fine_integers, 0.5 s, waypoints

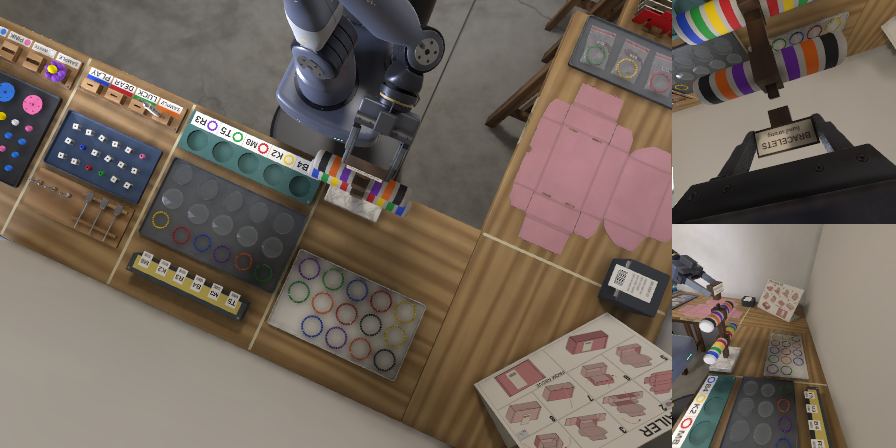R 266 192 358, 86 2 -51, -2 100 1, 79. Base. Camera 441 212 1108, -6 -4 -100, -43 91 -1
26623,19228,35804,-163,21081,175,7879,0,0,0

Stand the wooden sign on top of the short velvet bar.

26572,18936,35252,-130,20966,41,6883,8,-5,-2
